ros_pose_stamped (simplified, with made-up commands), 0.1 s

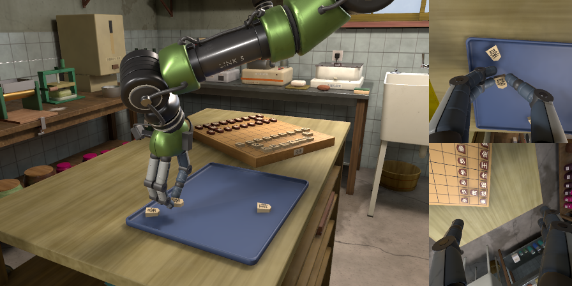R 744 -199 250, 27 0 -96, 96 -11 26, 126, tips 0 -75 146, 12 74 147, -12 74 147. L 516 484 46, 5 4 -100, 11 -99 -3, 15, tips 0 17 145, 12 -14 146, -12 -16 147. Base. Camera 81 911 349, 58 -75 -31, -79 -61 -1
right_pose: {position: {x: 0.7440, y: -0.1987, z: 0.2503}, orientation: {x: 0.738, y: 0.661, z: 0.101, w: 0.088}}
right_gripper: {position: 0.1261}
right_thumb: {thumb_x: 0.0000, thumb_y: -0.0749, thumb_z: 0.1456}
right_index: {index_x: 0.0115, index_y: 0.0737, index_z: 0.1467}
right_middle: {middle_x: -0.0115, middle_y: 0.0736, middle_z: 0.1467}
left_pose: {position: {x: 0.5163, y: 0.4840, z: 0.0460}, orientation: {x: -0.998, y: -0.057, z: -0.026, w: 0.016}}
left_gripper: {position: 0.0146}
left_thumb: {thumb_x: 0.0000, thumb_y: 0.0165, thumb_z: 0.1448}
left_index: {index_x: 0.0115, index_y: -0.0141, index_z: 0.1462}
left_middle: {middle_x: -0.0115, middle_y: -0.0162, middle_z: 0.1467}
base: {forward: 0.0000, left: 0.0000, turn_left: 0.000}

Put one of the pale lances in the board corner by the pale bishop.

right_pose: {position: {x: 0.7447, y: -0.1983, z: 0.2501}, orientation: {x: 0.738, y: 0.661, z: 0.100, w: 0.088}}
left_pose: {position: {x: 0.5175, y: 0.4519, z: 0.0485}, orientation: {x: -0.992, y: 0.122, z: -0.024, w: 0.020}}
left_gripper: {position: 0.0006}
left_thumb: {thumb_x: 0.0000, thumb_y: 0.0143, thumb_z: 0.1444}
left_index: {index_x: 0.0115, index_y: -0.0143, index_z: 0.1464}
left_middle: {middle_x: -0.0115, middle_y: -0.0127, middle_z: 0.1457}
base: {forward: 0.0000, left: -0.0002, turn_left: 0.000}
